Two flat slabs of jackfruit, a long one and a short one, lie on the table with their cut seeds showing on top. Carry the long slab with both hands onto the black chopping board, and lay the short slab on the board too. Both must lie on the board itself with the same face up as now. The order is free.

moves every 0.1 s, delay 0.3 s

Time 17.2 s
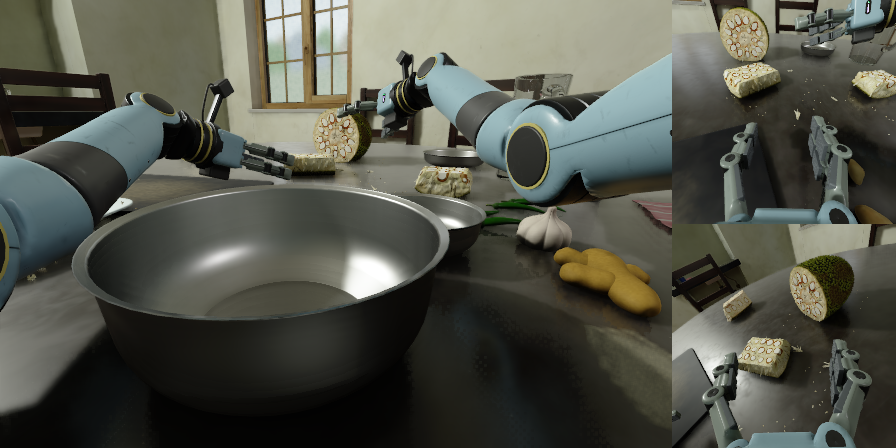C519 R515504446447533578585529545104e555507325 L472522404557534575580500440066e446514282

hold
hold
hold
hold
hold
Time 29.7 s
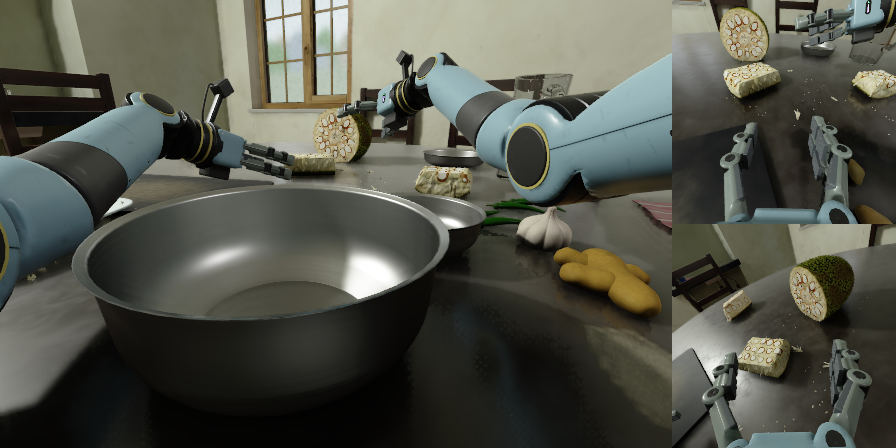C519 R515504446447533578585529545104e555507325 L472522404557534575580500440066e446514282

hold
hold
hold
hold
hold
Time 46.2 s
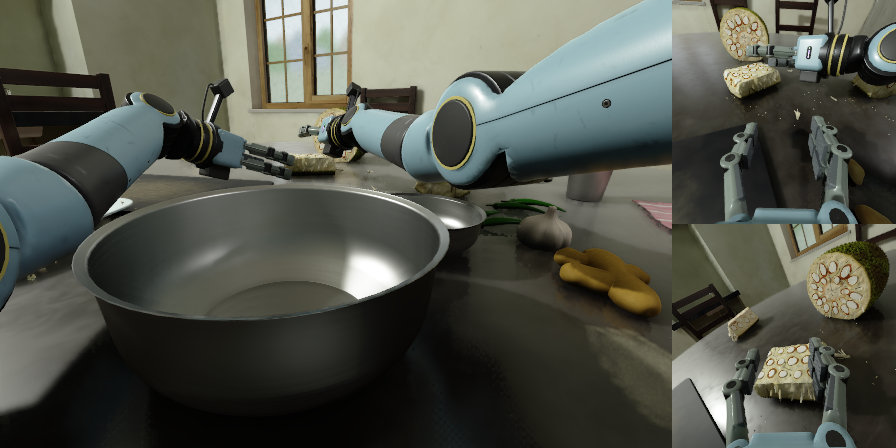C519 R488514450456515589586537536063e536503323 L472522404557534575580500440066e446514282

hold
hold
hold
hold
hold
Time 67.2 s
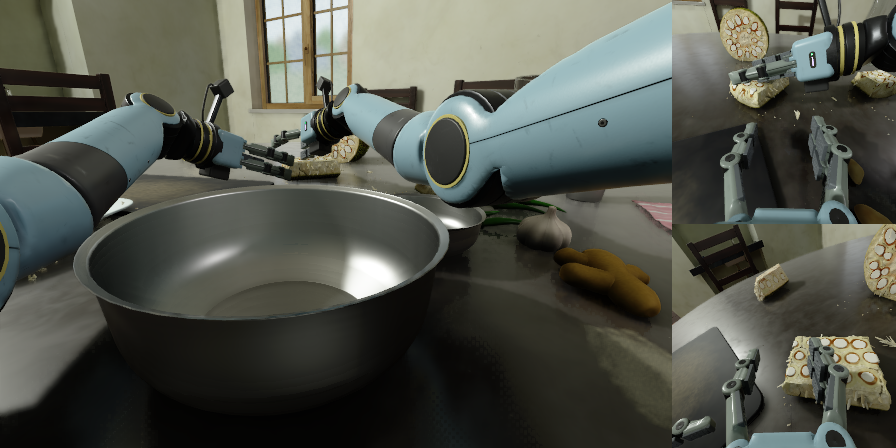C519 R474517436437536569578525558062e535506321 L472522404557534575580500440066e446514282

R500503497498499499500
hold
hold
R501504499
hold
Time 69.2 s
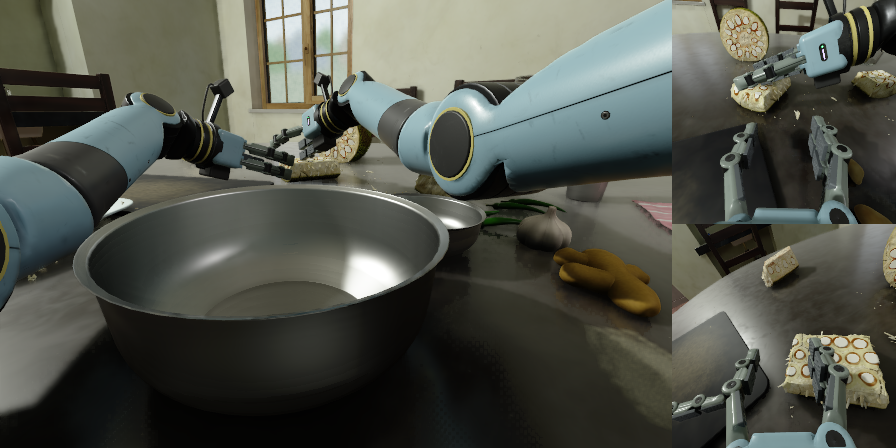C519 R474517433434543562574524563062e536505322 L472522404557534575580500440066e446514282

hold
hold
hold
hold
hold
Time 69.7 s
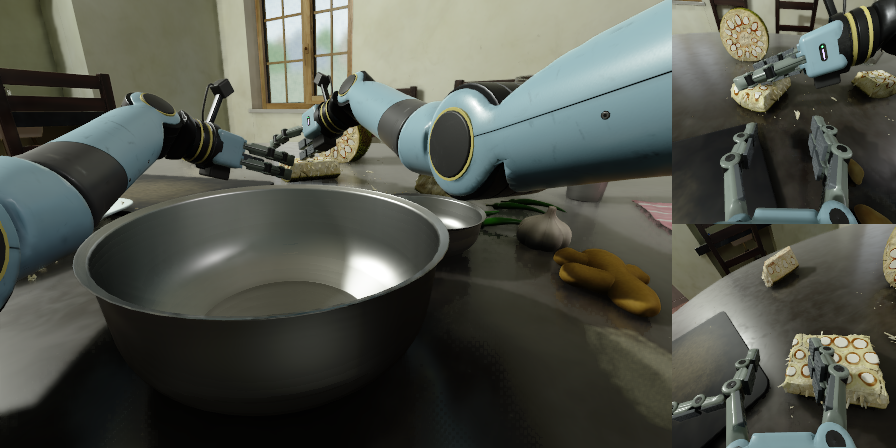C519 R474517433434543562574524563062e536505322 L472522404557534575580500440066e446514282

hold
hold
hold
hold
hold
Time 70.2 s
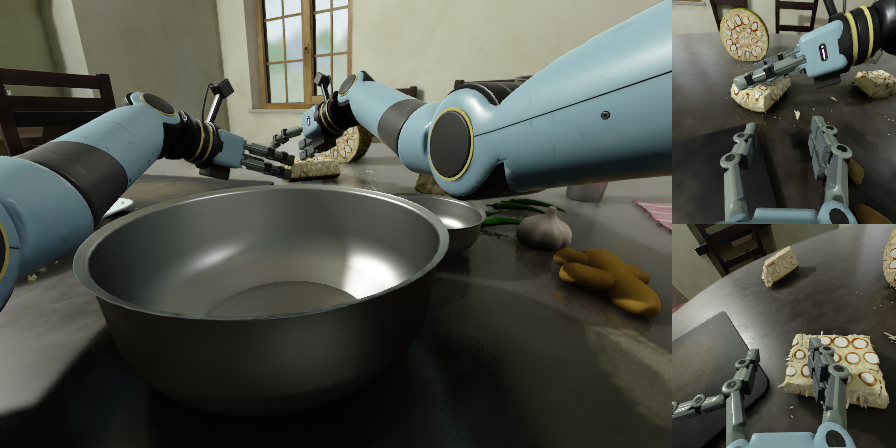C519 R474517433434543562574524563062e536505322 L472522404557534575580500440066e446514282

hold
hold
hold
hold
hold
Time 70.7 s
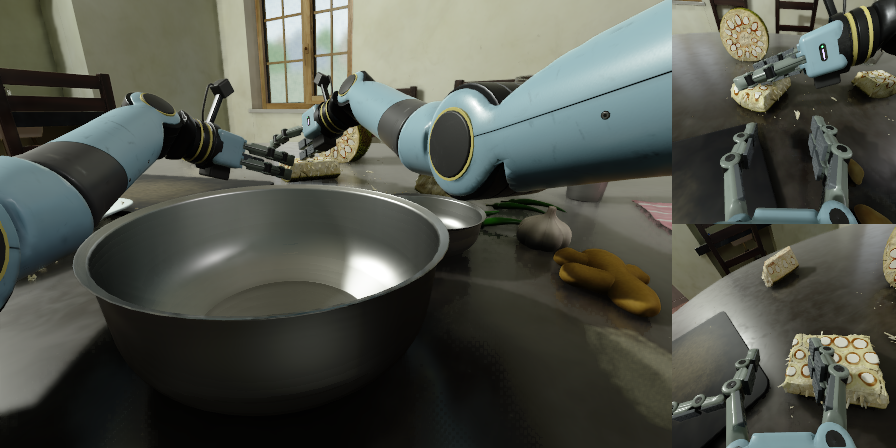C519 R474517433434543562574524563062e536505322 L472522404557534575580500440066e446514282

hold
hold
hold
hold
hold
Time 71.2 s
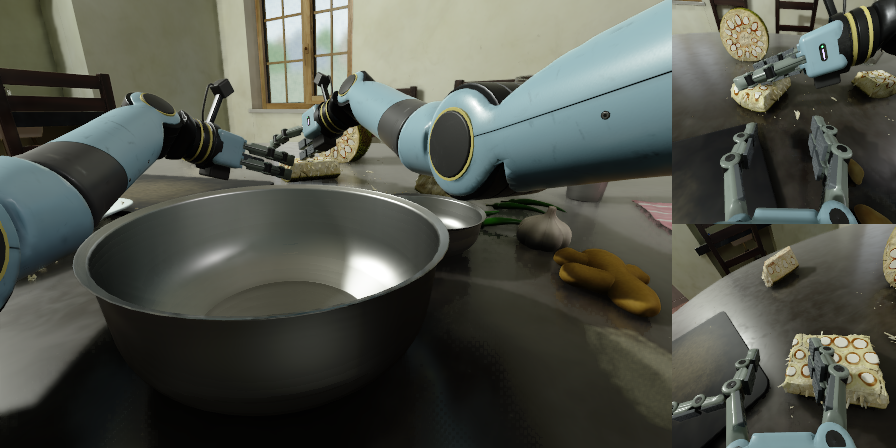C519 R474517433434543562574524563062e536505322 L472522404557534575580500440066e446514282

hold
hold
hold
hold
hold
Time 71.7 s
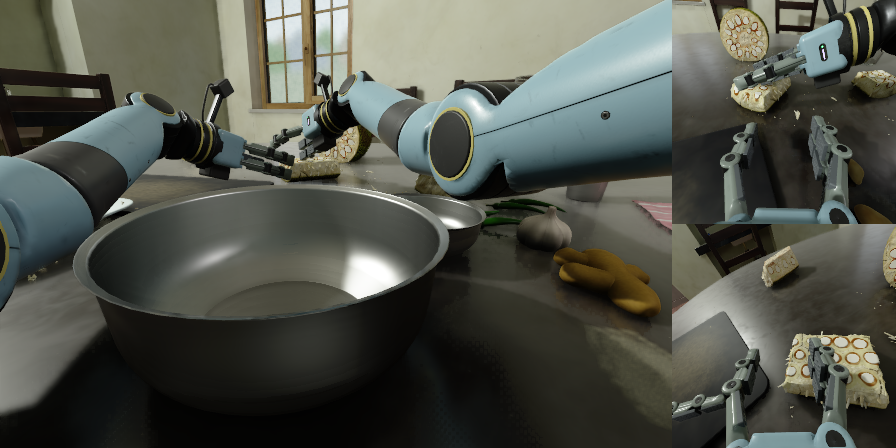C519 R474517433434543562574524563062e536505322 L472522404557534575580500440066e446514282

hold
hold
hold
hold
hold
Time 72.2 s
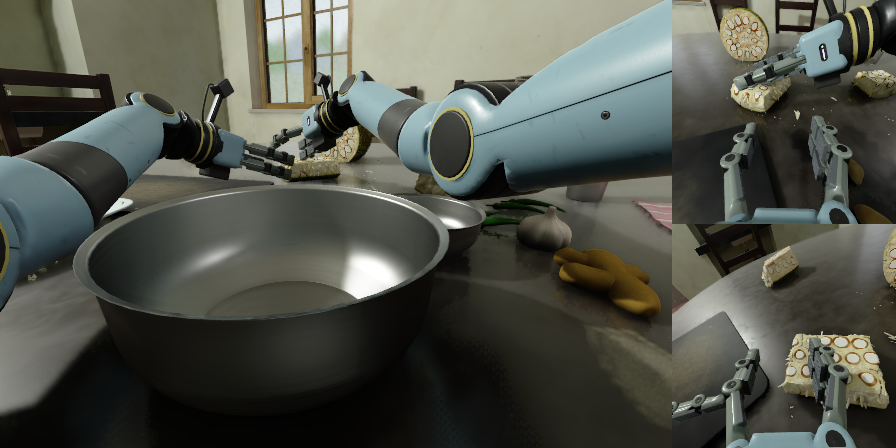C519 R474517433434543562574524563062e536505322 L472522404557534575580500440066e446514282

hold
hold
hold
hold
hold
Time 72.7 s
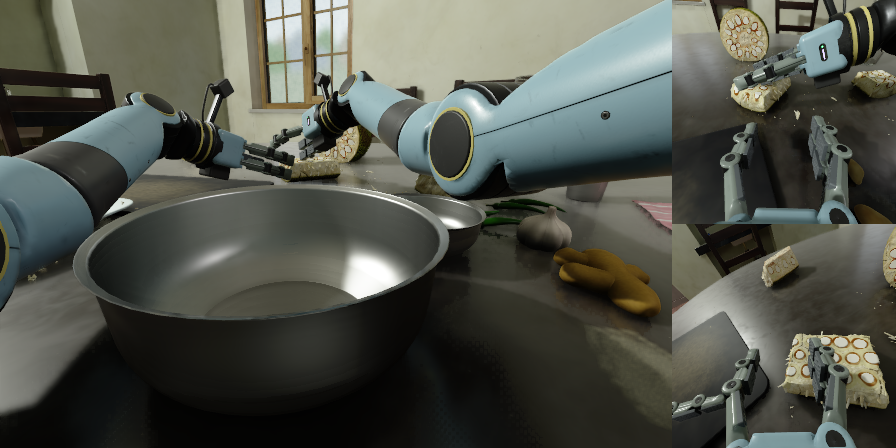C519 R474517433434543562574524563062e536505322 L472522404557534575580500440066e446514282

hold
hold
hold
hold
hold
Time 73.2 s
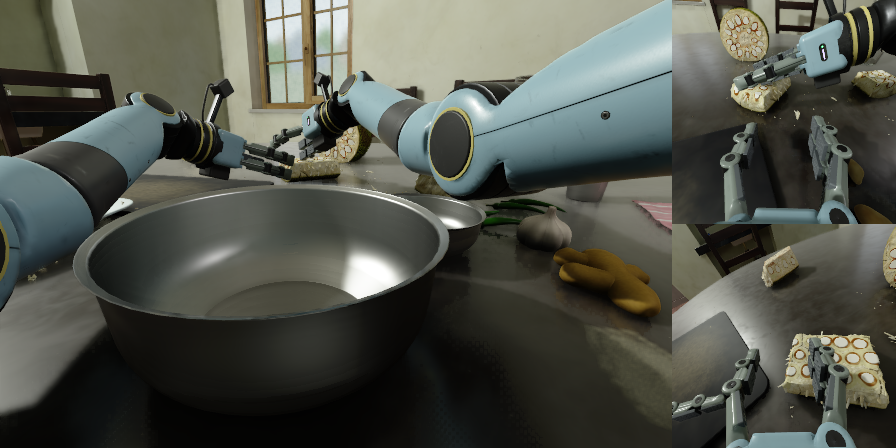C519 R474517433434543562574524563062e536505322 L472522404557534575580500440066e446514282

hold
hold
hold
hold
hold
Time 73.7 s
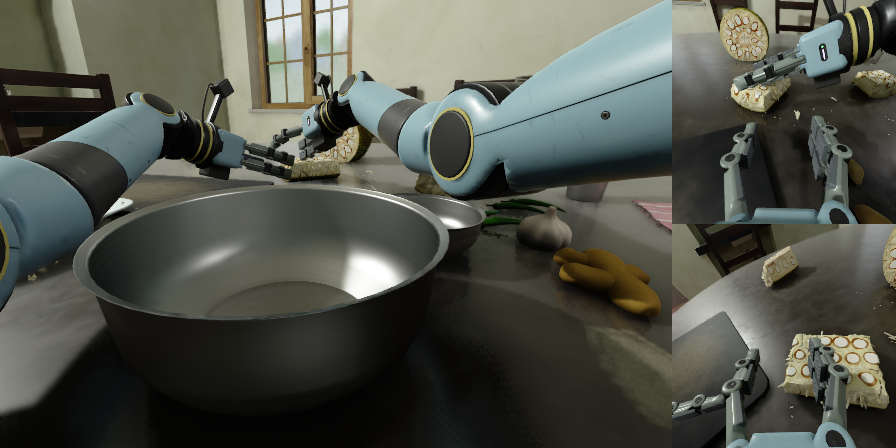C519 R474517433434543562574524563062e536505322 L472522404557534575580500440066e446514282

hold
hold
hold
hold
hold
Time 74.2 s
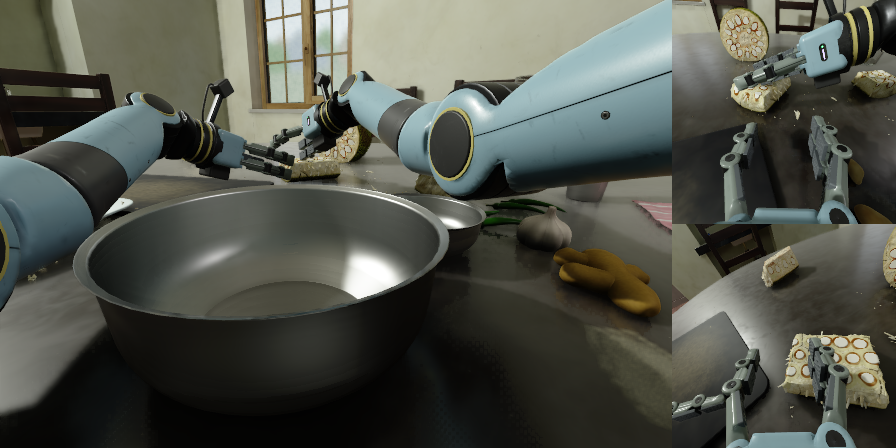C519 R474517433434543562574524563062e536505322 L472522404557534575580500440066e446514282

hold
hold
hold
hold
hold
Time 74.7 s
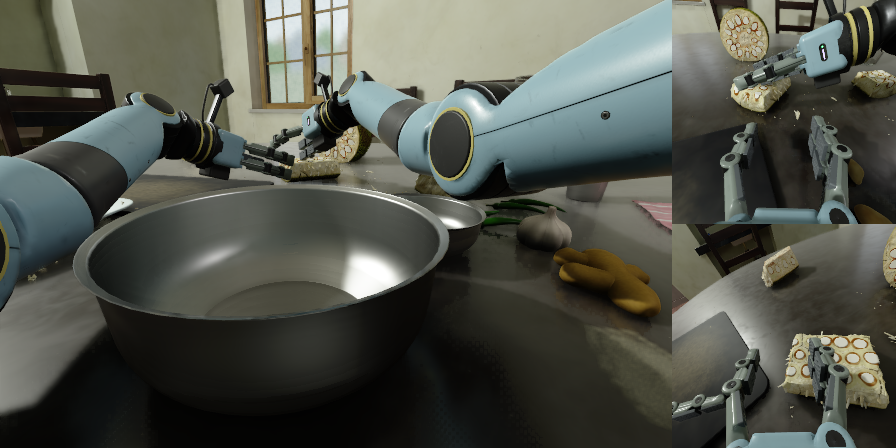C519 R474517433434543562574524563062e536505322 L472522404557534575580500440066e446514282

hold
hold
hold
hold
hold
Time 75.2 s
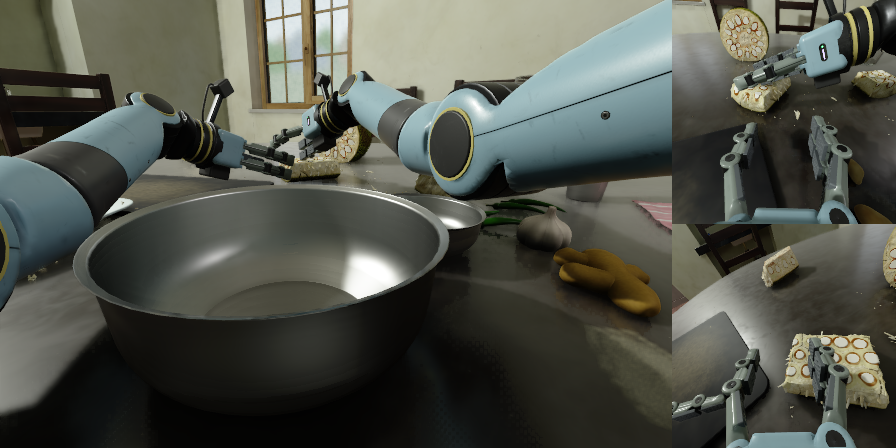C519 R474517433434543562574524563062e536505322 L472522404557534575580500440066e446514282

hold
hold
hold
hold
hold
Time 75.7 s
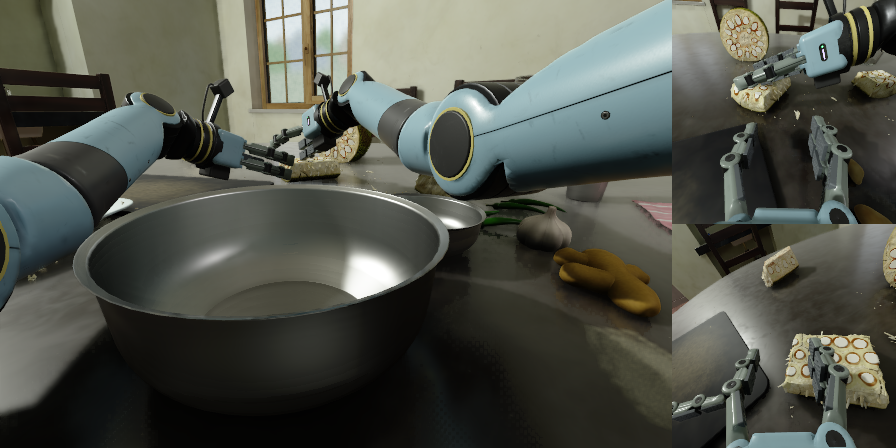C519 R474517433434543562574524563062e536505322 L472522404557534575580500440066e446514282

hold
hold
hold
hold
hold
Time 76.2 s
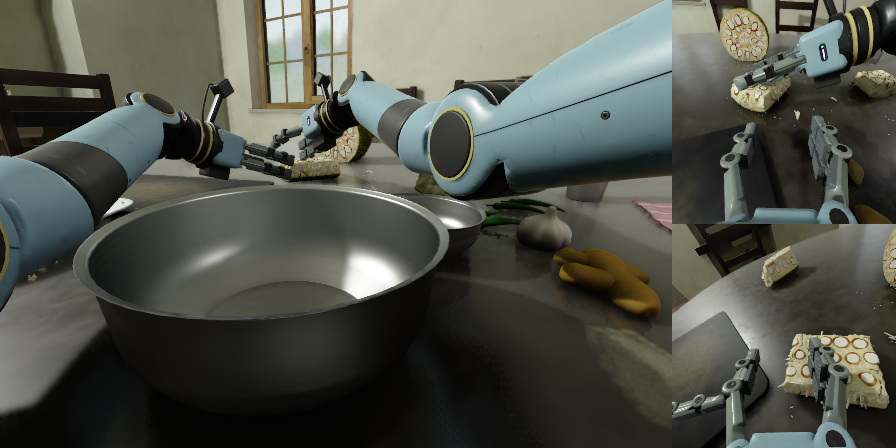C519 R474517433434543562574524563062e536505322 L472522404557534575580500440066e446514282

R501501500499500500500
R501497501500500501500
R501494505502502503500
R501491510505503504500
R502494514508506506500
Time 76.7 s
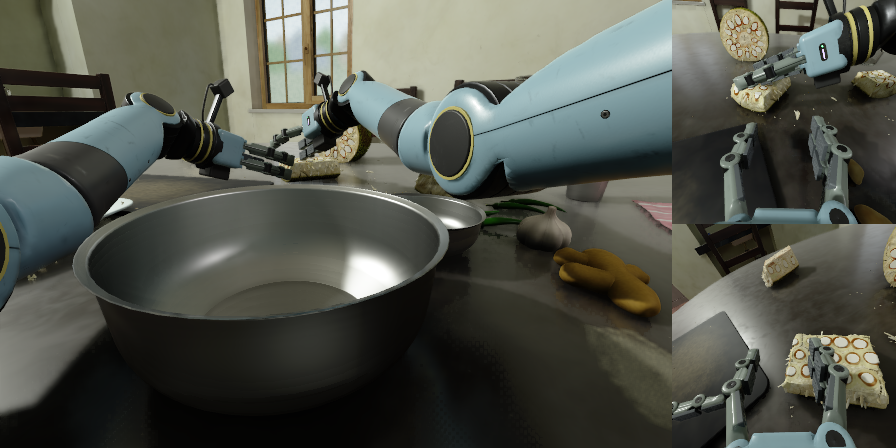C519 R474517433434543562574524563062e536505322 L472522404557534575580500440066e446514282

R503498517510508507500
R502505513508506505500
R501505507505503503500
R501506501501501500500
R500507498499500498500
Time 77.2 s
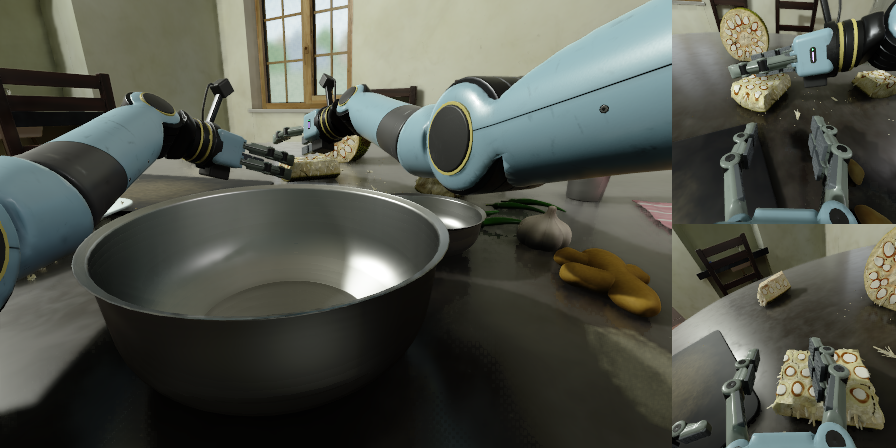C519 R475515440436528572577524559063e535504322 L472522404556534575580500440066e446514282

R499505493496498495500
R498506488493496493500
R498505485492495491500
R497505483492494491500
R498505483492494491500
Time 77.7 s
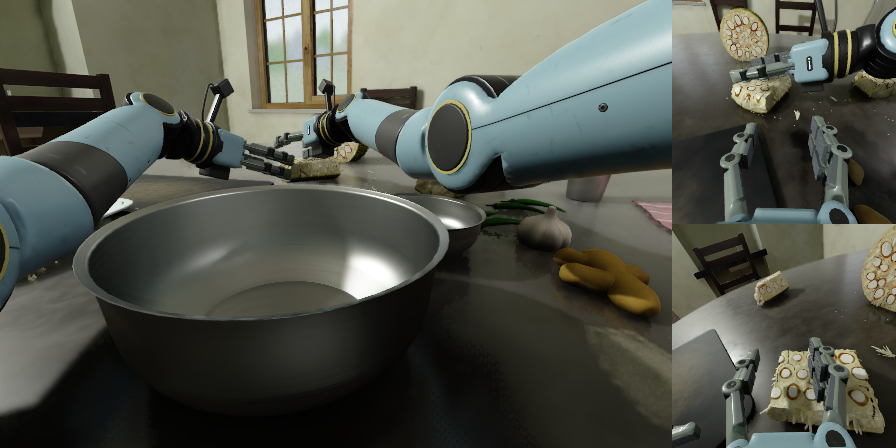C519 R475517439437531571578521559062e535503323 L472522404557534575580500440066e446514282

R498505483493493491500
R499505483494493492500
R499505483494494493500
R499505486495495494500
R499505489496496495500
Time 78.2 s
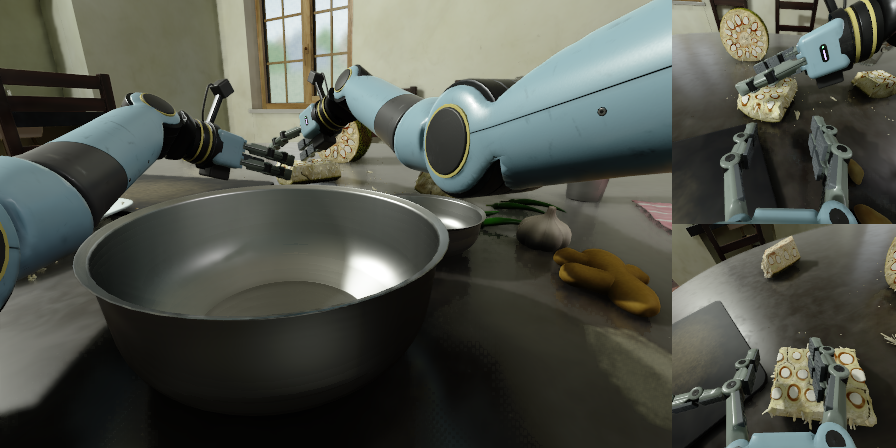C519 R474518431437550559574516565063e535504322 L472522404557534575580500440066e446514282

hold
hold
hold
hold
hold
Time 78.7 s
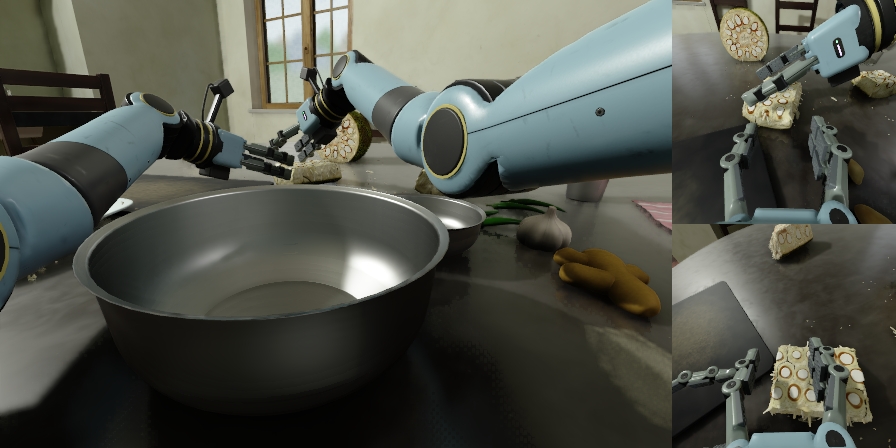C519 R474518426438558553571513569063e534504322 L472522404557534575580500440066e446514282

hold
hold
hold
hold
hold
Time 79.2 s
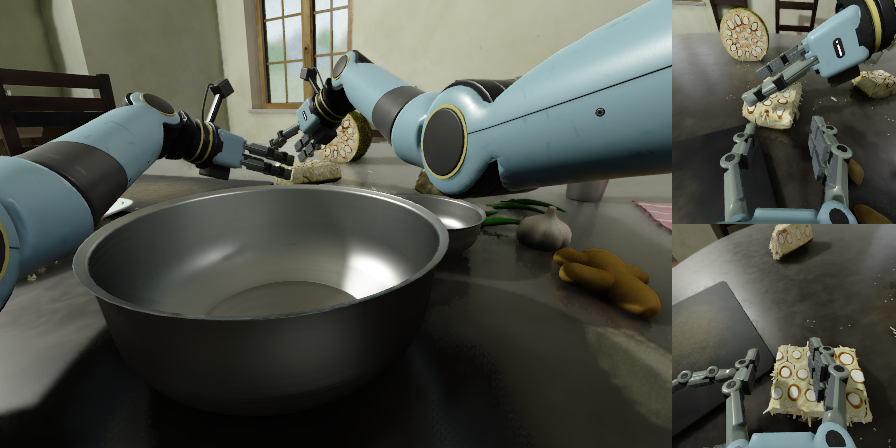C519 R474518426438558553571513569063e534504322 L472522404556534575580500440066e446514282

hold
hold
hold
hold
hold
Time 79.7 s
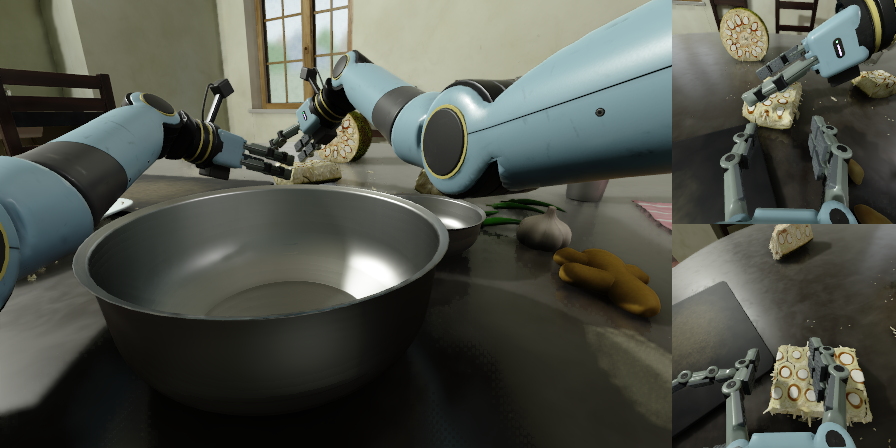C519 R474518426438558553571513569063e534504322 L472522404557534575580500440066e446514282

hold
hold
hold
hold
hold
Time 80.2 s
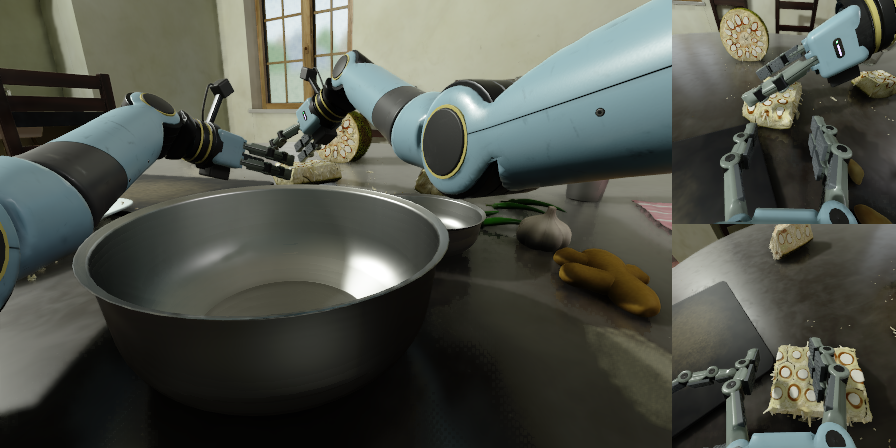C519 R474518426438558553571513569063e534504322 L472522404557534575580500440066e446514282

hold
hold
hold
hold
hold
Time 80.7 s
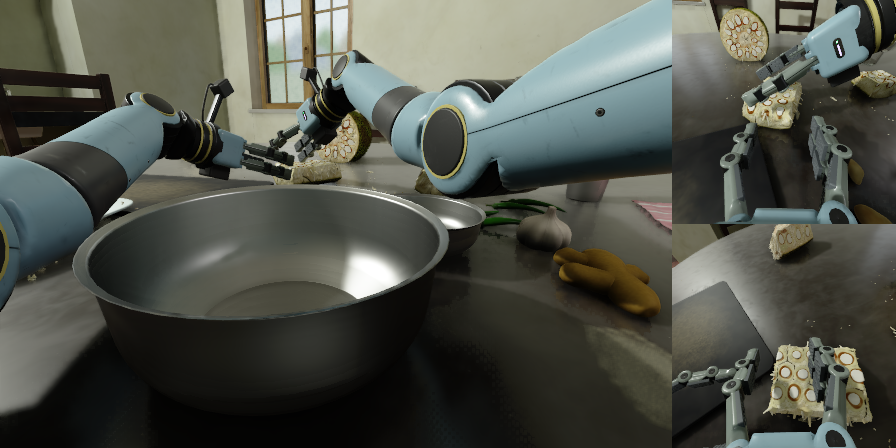C519 R474518426438558553571513569063e534504322 L472522404556534575580500440066e446514282

hold
hold
hold
hold
hold
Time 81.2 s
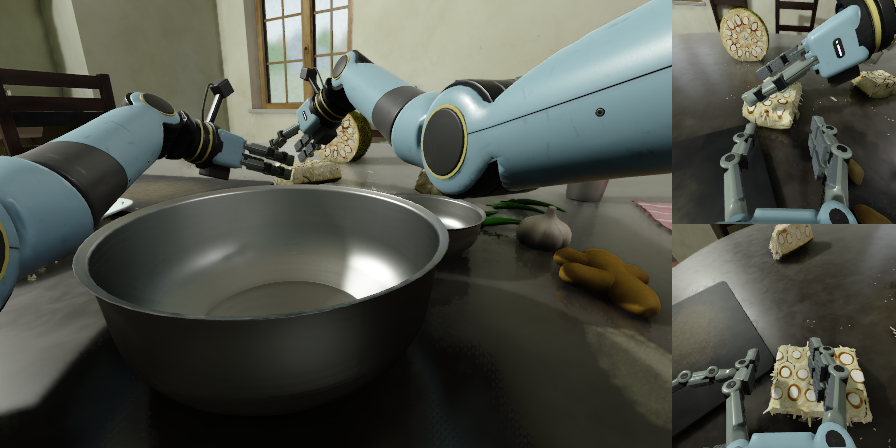C519 R474518426438558553571513569063e534504322 L472522404556534575580500440066e446514282

hold
hold
hold
hold
hold
